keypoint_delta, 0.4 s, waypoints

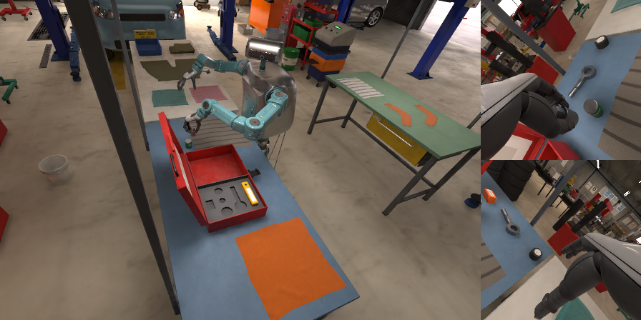R -301 812 1563, -14 98 -11, -79 -18 -59, 96, tips 15 -12 123, 21 106 124, 4 106 125. L -205 864 1147, 0 100 0, 100 0 -9, 21, tips 16 -27 124, 22 -62 125, 4 -64 125. Base. Camera 1030, 6 68 73, 100 -9 0

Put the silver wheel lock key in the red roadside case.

R500500500500500500500499500t500500500i500500500m500500500 L566488370486500504516500493t503474491i498518493m501509496
